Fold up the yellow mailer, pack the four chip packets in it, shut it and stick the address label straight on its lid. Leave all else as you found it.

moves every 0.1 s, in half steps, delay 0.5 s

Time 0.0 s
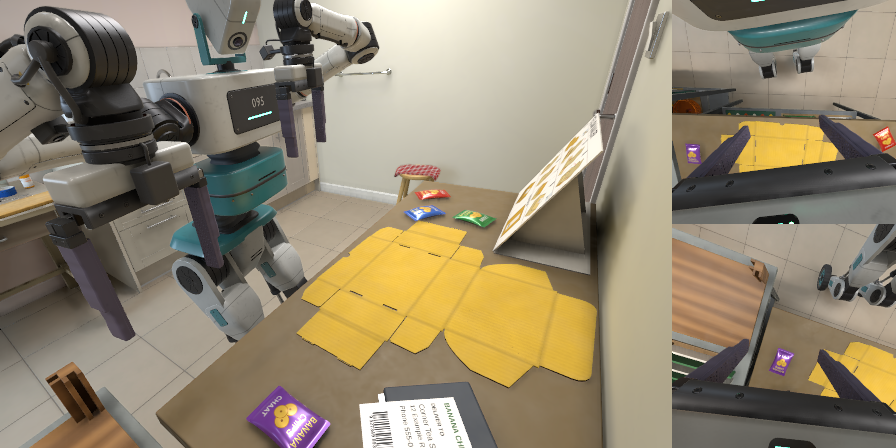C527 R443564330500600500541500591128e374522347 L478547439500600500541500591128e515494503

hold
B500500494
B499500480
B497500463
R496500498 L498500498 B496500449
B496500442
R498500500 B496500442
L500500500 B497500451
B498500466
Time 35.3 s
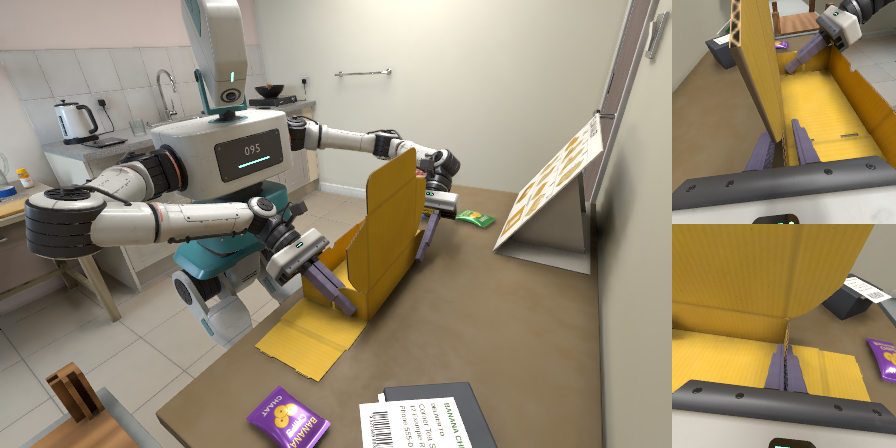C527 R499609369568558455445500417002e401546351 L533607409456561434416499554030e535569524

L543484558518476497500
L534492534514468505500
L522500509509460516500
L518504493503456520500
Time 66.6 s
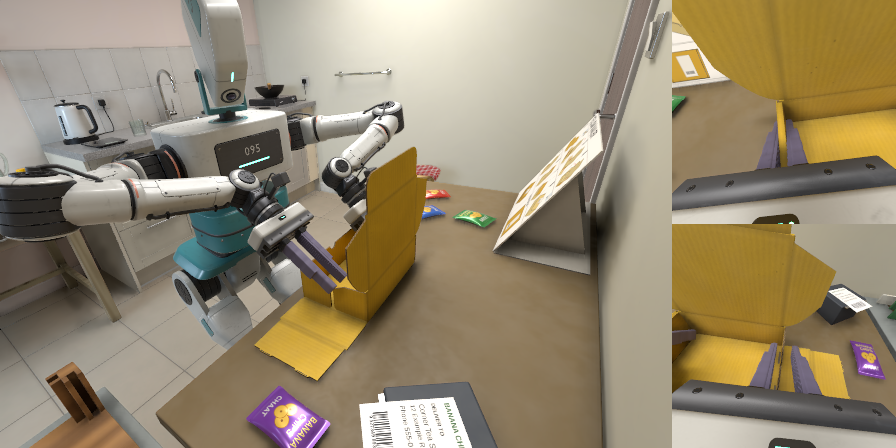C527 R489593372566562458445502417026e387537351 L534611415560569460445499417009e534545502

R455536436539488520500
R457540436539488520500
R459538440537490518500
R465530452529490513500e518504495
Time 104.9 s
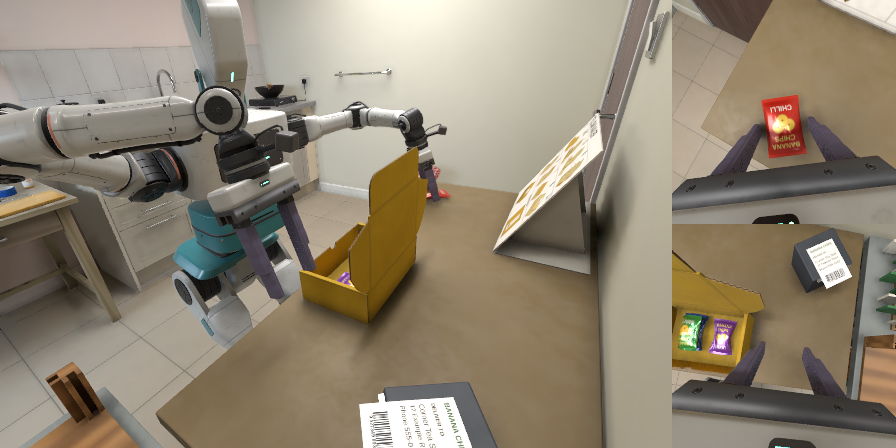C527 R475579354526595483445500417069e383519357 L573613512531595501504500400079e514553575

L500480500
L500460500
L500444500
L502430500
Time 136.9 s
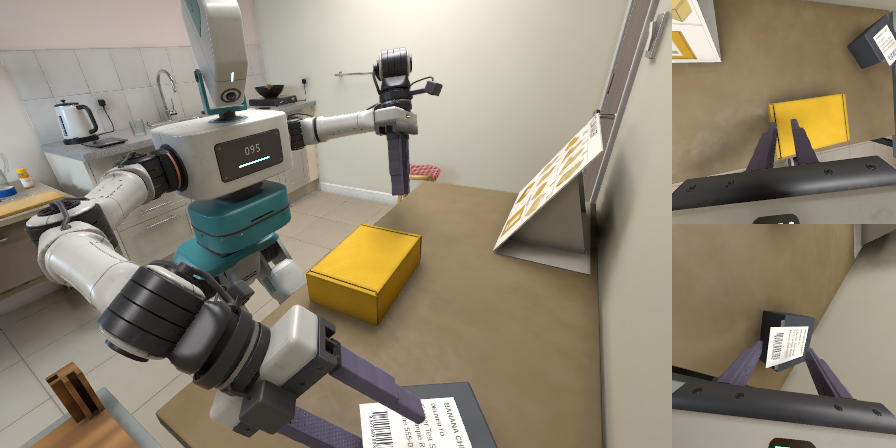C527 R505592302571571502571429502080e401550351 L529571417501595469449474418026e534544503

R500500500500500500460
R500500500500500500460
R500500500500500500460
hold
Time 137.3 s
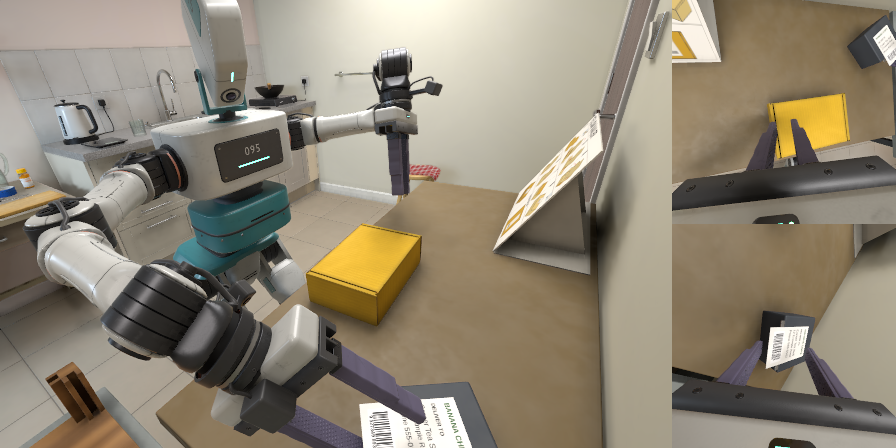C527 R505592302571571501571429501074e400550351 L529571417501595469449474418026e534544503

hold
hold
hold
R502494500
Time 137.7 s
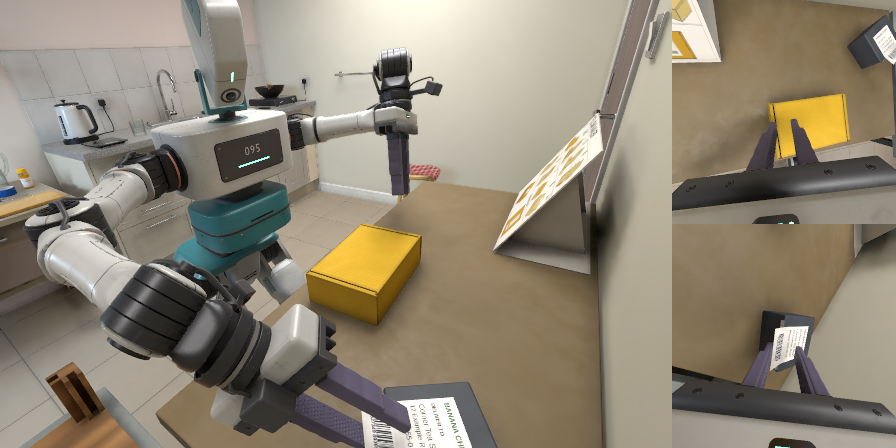C527 R505592302571571502571429501040e401550351 L529571417501595469449474418026e534544503

R500486500
R498472500
R496462500
R494452500
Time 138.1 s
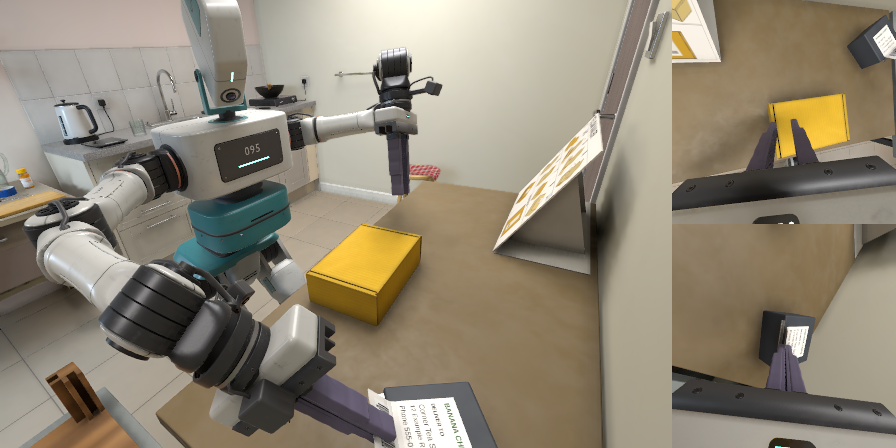C527 R505592302571571502571429501000e400550351 L529571417501595469449474418026e534544503

R494446500
R494444498
R494448500e506468506
R496458500
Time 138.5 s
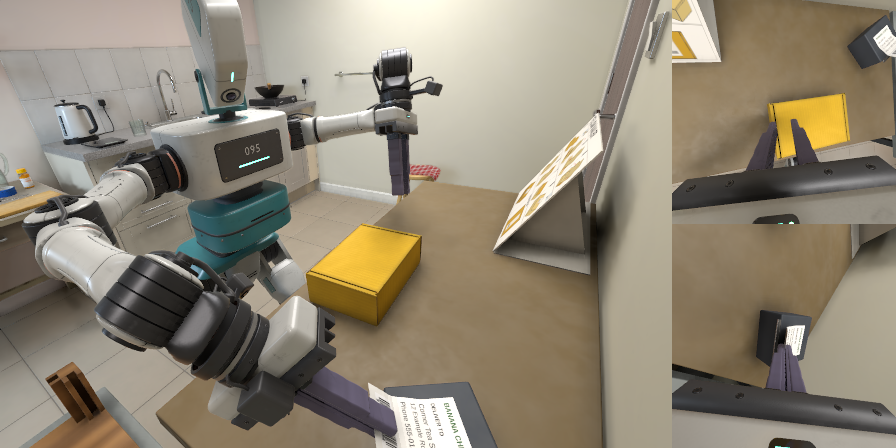C527 R504588303571571502571429501000e401548351 L529571417501595469449474418026e534544503

R496470498
R498486500
hold
hold
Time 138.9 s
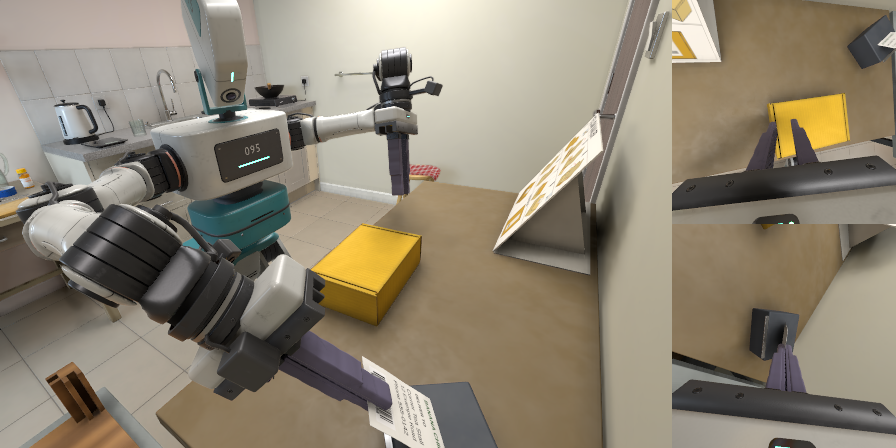C527 R503575303571571502571429501000e401542352 L529571417501595469449474418026e534544503

R500500500
R500500502 L500502498
R499500520500504500500 L499512484502502502500
R498498542500510500500 L498522468504502502500
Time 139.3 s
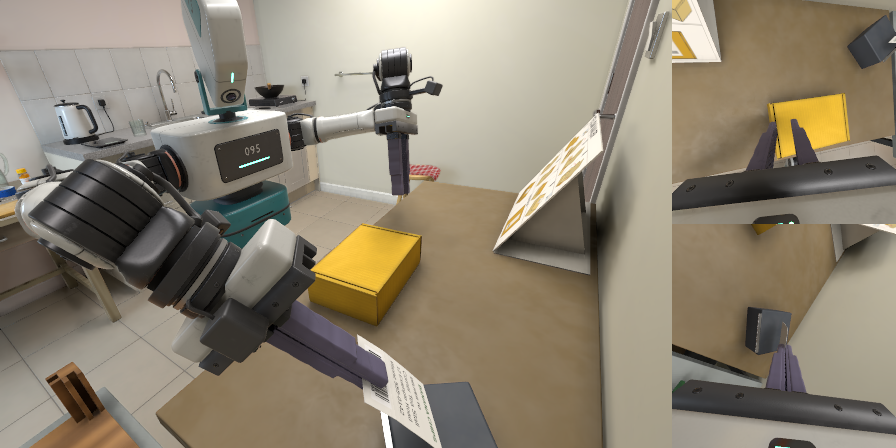C527 R502570302571571502571429501000e402539352 L529571417501595469449474418026e534544503

R495498564500514500500 L496528458504502502500
R494498580500516500500 L496530454504500502500
R495498592500518500500 L498524466
R493500602502518500500 L499512482500500500500
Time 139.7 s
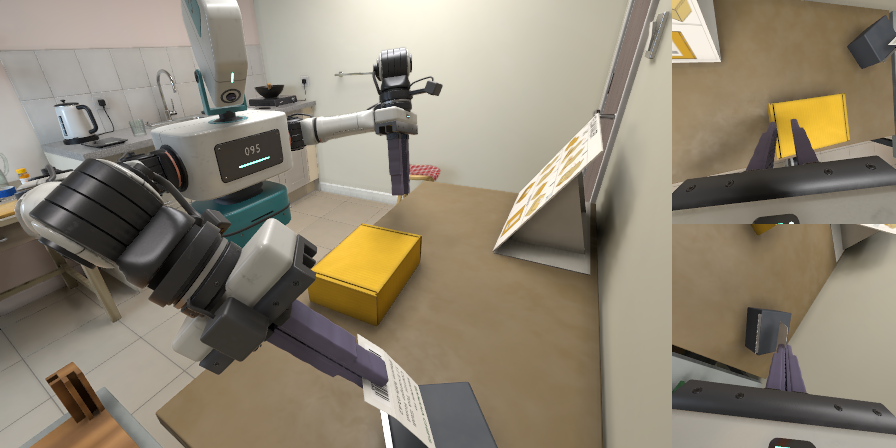C527 R503570303571571501571429501000e399539352 L529572417501595469449474418026e534544502

R494498608502520500500
R494498608502520500500
R494500606502520500500
R493500604502522502500e515462511
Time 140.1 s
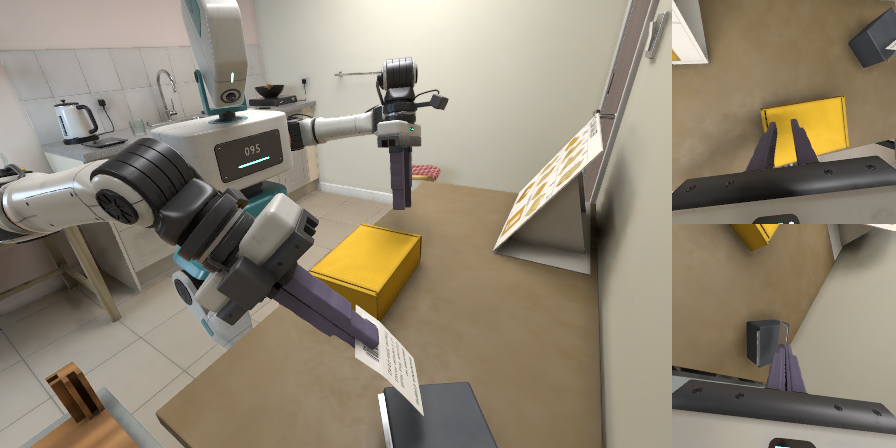C527 R502570318570571492570429493000e384537350 L528578408499596473448476418026e532545493

R496500606502522502500e529456513
R496500606502522500500e541456516
R493500604502522500500
R493500604502522502500
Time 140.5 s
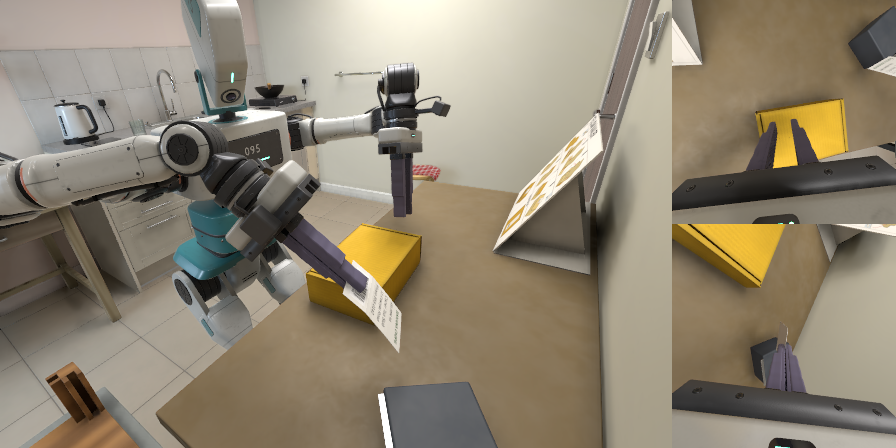C527 R500570342569570481568429482000e379532352 L528579406499596473448476418026e531546493

R499500596502518502500
R508504584500514500500 L500500500
R518508569500508500500
R525512557
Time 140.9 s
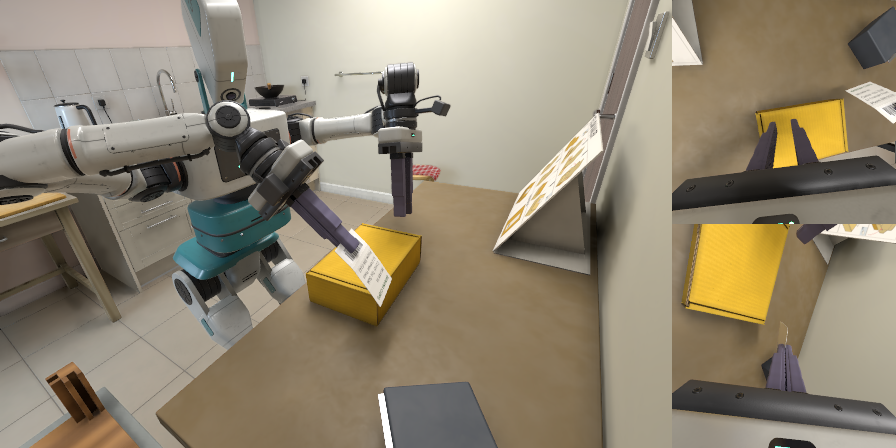C527 R499569365565570470564429471000e388522356 L528579406499596472448476418026e531546493

R526512543502500500500
R522508529e531492518
R513504517
hold
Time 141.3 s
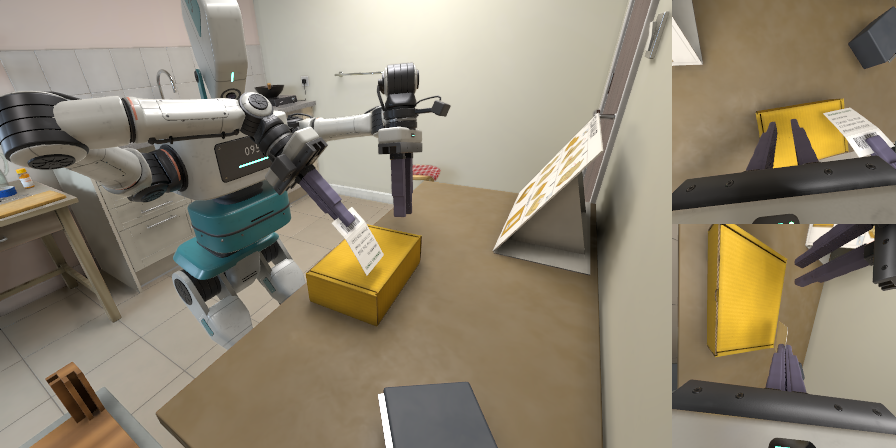C527 R500570385560570462560429463000e404514363 L528579406499596472448476418026e531546493

hold
hold
hold
R498508500 L496504492502500498500
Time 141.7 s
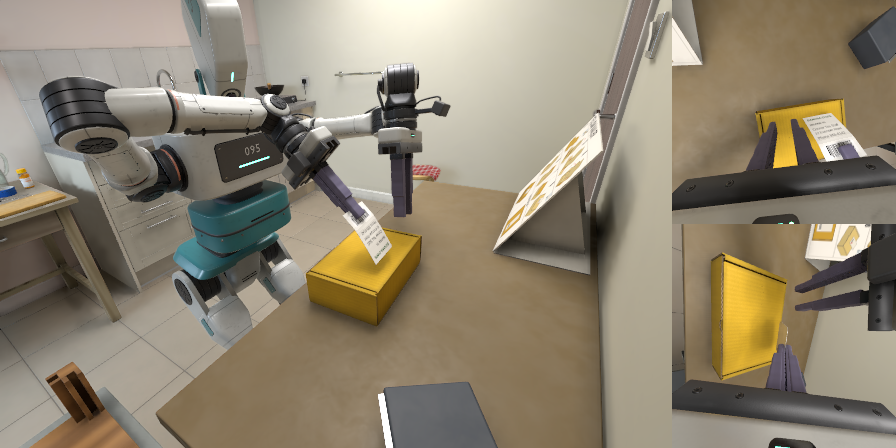C527 R505572394560571462560429462000e412512367 L528579406499596472448476418026e531546493

R496518500 L489510485506500496500
R496526500 L481516475510500495500
R494532502 L476520469510500493500
R490536505 L476522467512500491500
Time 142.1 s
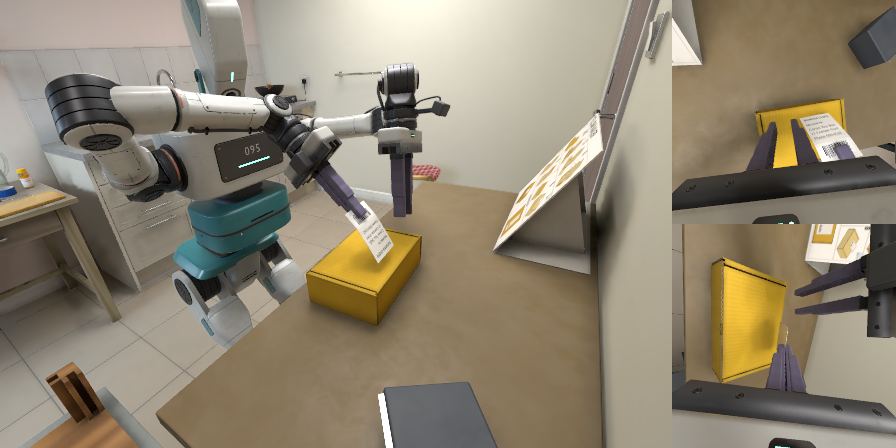C527 R505572394560571462560429462000e412512367 L528579406499596472448476418026e531546493

R488534507 L476520467512500491500
R486532509 L476520469510500493500
R486530509 L477520473508500496500
R488528507 L479520475508500496500
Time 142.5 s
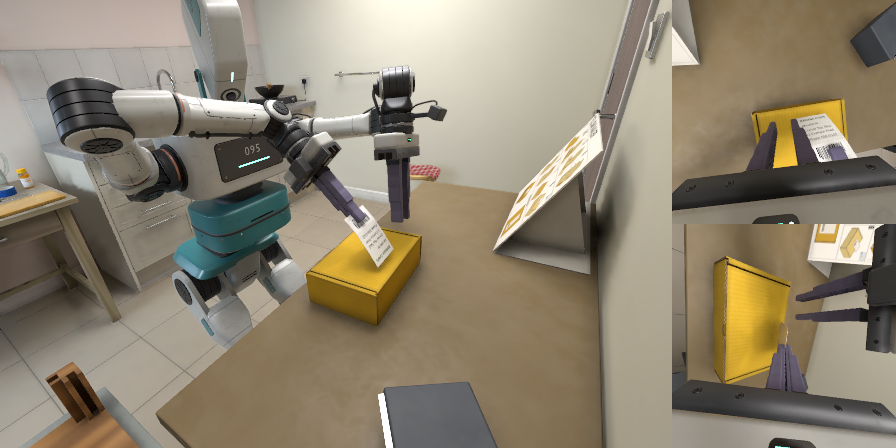C527 R504577395560571462560429462000e413514366 L524582401503598478447483417026e528544485

R490528507 L479520477508500494500
R492526504 L481520479506500494500
R494520504e504502502 L485522481506500496500
R496514504 L489524489
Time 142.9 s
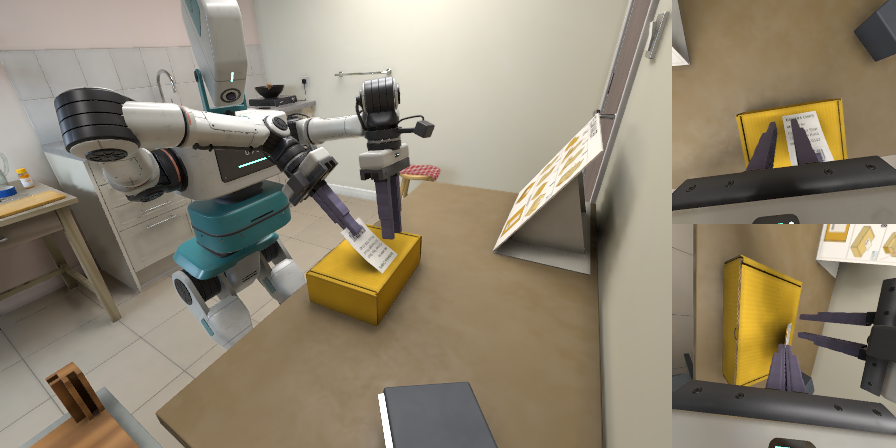C527 R501584396560570462560429462000e415517366 L519586395507599486447492416026e521543475

L494524494
L500522498
R500500500500500500514 L500516500
L502512500
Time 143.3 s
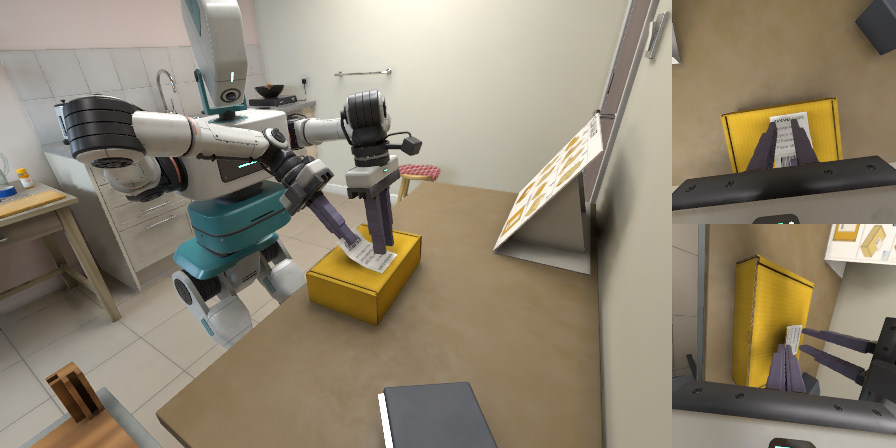C527 R499590397560570462560429462000e416519365 L515591390511599492447499415026e515543467

hold
hold
hold
hold
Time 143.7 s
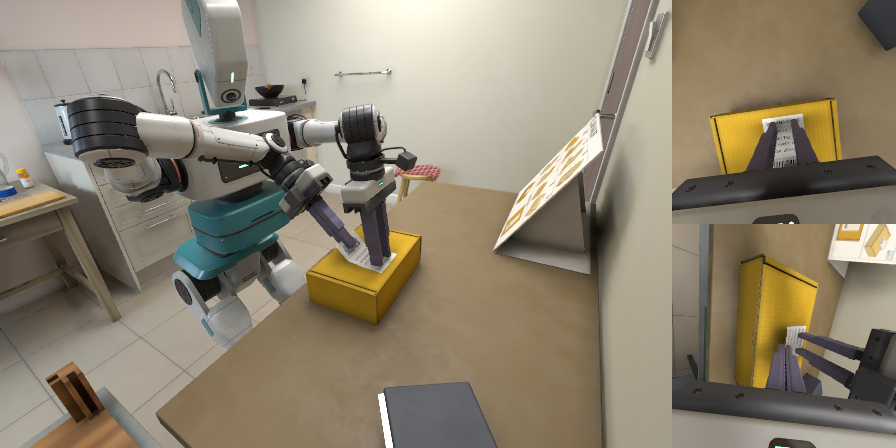C527 R499591397560570462559429462000e417519366 L514595389512599492447500415026e515545467

R500498500
R494492504
R486484507
R476478503
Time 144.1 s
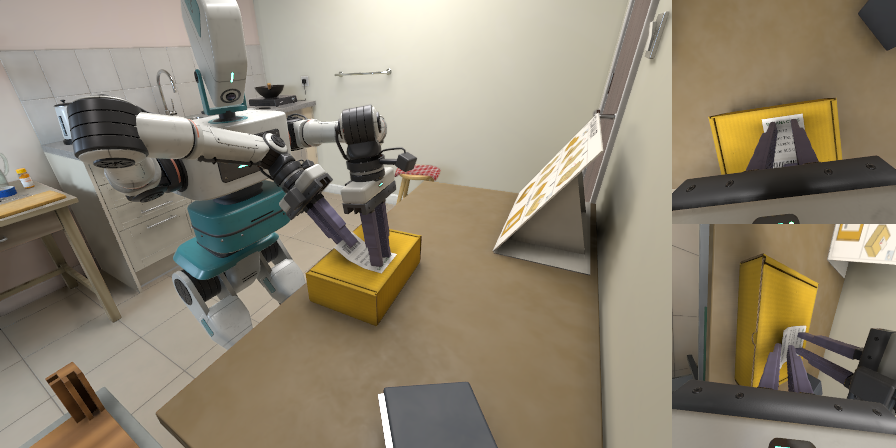C527 R499591398560570462560429462014e417519366 L514595389512599492447500415026e515545467

R466476494500504502500
R456482470502512502500
R453490446502518502500 L500506502
R448496433502520502500e443502479 L494496504
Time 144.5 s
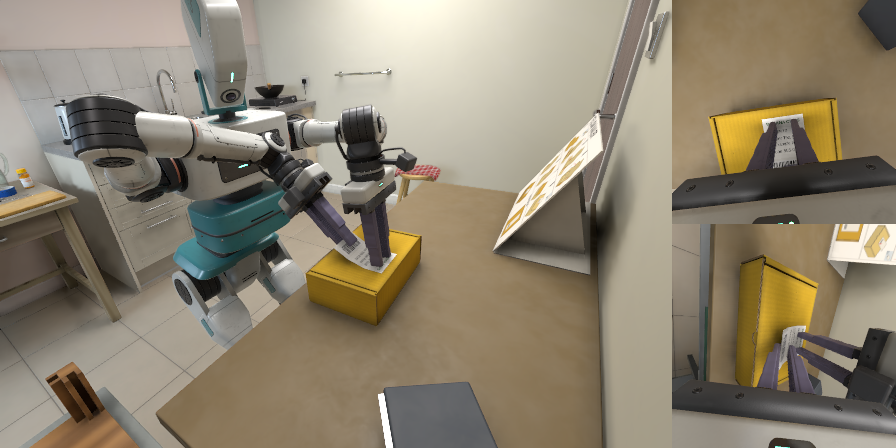C527 R497589398560570462559429462014e416518366 L514595389512599492447500415026e515545467

R446498431502520504500e439502481 L485488511
R447498435502520504500 L471486520
R453498440500518502500 L461498526
R468500460500514502500 L469512520
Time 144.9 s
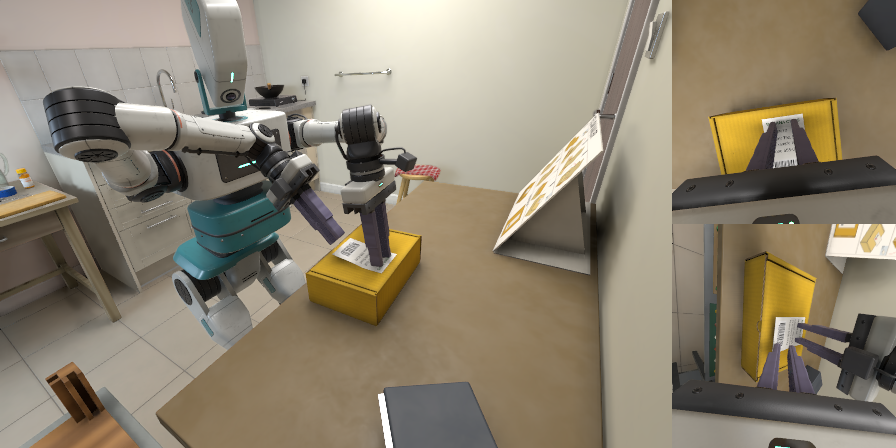C527 R488585392556571458557430457014e407516363 L514595389512599492447500415026e515545467

R483500481500508502500 L483520511
R496500492 L494516504
L496510502
L494502504
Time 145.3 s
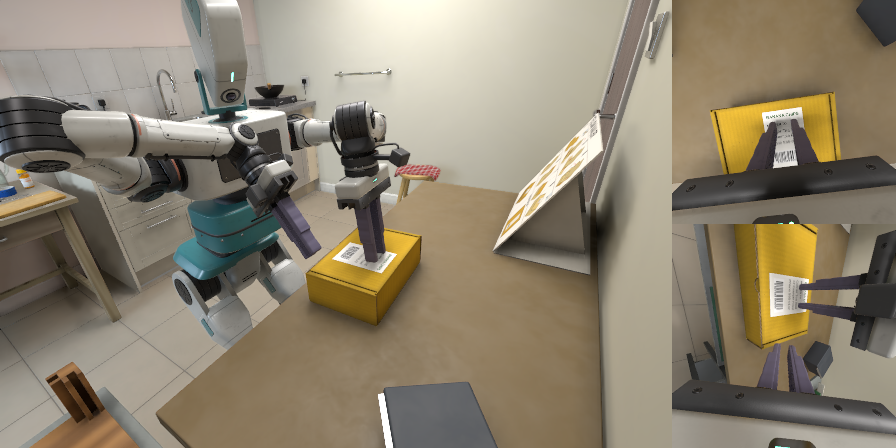C527 R478584379549573453552431449014e393518358 L509593392512599492447500415026e517545469

L486494509
L475488515e502484504
L465490522e505472510
L469504520
